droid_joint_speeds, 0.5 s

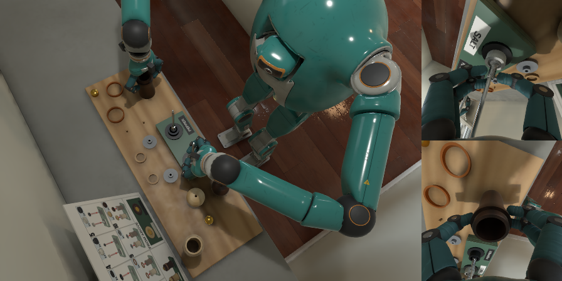R joints 111 61 -109 104 102 -62 -141, 467 -192 80, 0 0 -100, -94 -34 0, 49, tips 0 -35 132, 12 31 131, -12 30 131. L joints 74 62 -65 106 -85 55 88, 473 91 74, 8 -53 -84, 84 48 -23, 12, tips 0 17 129, 12 -15 131, -12 -10 129. Torso joints 466. Base. Camera 647 326 1010, -25 -24 -94, -84 54 9

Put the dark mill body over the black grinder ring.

[0.00, 0.00, 0.00, 0.00, 0.00, 0.00, 0.00, 0.76, 0.000, 0.020, -0.001, 0.000, -0.010, -0.004, 0.000, -0.011, -0.004, 0.00, 0.00, 0.00, 0.00, 0.00, 0.00, 0.00, 0.87, 0.000, 0.000, 0.000, 0.000, 0.000, 0.000, 0.000, -0.007, 0.002, 0.000, 0.000, 0.000, 0.000]
